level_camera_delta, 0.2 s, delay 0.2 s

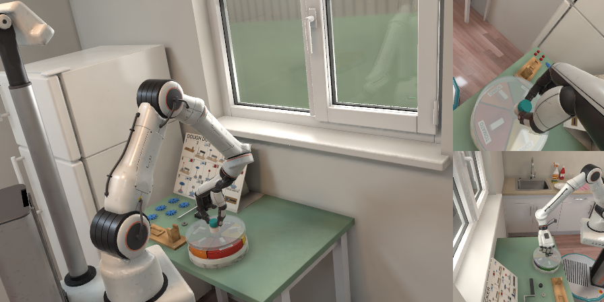R -169 825 1462, -1 100 -1, -84 0 54, 13, tips 22 44 176, 22 92 177, 10 64 89, -14 60 80, -31 59 73. Base. Camera 957, -5 36 93, 99 15 0

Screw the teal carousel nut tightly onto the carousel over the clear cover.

R500499499501588499487t501514496i502487497m500500500r500500500l501500500 B500500500
